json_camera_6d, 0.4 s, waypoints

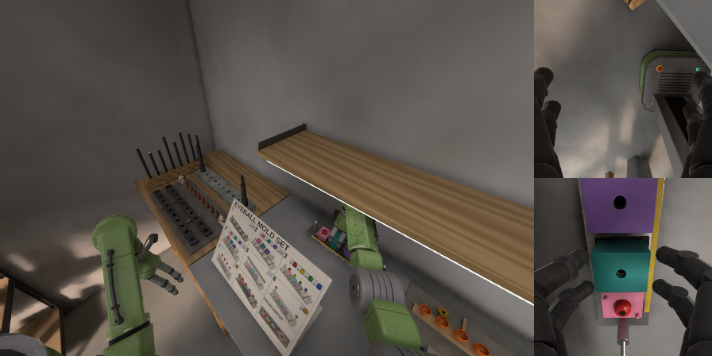R 313 258 803, 0 80 59, -71 42 -57, 62, tips 18 -39 147, 18 39 146, -18 39 146, -18 -39 146. L -353 330 587, 0 80 59, 100 4 -6, 126, tips 18 74 147, 18 -74 147, -18 -74 147, -18 74 147. Base. Camera 751, 0 -80 -59
{"right": {"position": [0.313, 0.258, 0.803], "rotation": [0.706, 0.419, -0.571, -0.708, 0.422, -0.566], "gripper": 0.062, "thumb": [0.018, -0.039, 0.147], "index": [0.018, 0.039, 0.146], "middle": [-0.018, 0.039, 0.146], "ring": [-0.018, -0.039, 0.146]}, "left": {"position": [-0.353, 0.330, 0.587], "rotation": [0.074, -0.592, 0.803, 0.997, 0.044, -0.060], "gripper": 0.126, "thumb": [0.018, 0.074, 0.147], "index": [0.018, -0.074, 0.147], "middle": [-0.018, -0.074, 0.147], "ring": [-0.018, 0.074, 0.147]}, "base": [0.000, 0.000, 0.000]}

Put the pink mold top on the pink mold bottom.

{"right": {"position": [0.326, 0.276, 0.752], "rotation": [0.848, 0.314, -0.426, -0.530, 0.509, -0.678], "gripper": 0.066, "thumb": [0.018, -0.041, 0.147], "index": [0.018, 0.041, 0.146], "middle": [-0.018, 0.042, 0.146], "ring": [-0.018, -0.041, 0.146]}, "left": {"position": [-0.353, 0.330, 0.585], "rotation": [0.074, -0.593, 0.802, 0.997, 0.044, -0.060], "gripper": 0.126, "thumb": [0.018, 0.074, 0.147], "index": [0.018, -0.074, 0.147], "middle": [-0.018, -0.074, 0.147], "ring": [-0.018, 0.074, 0.147]}, "base": [0.001, 0.000, 0.000]}
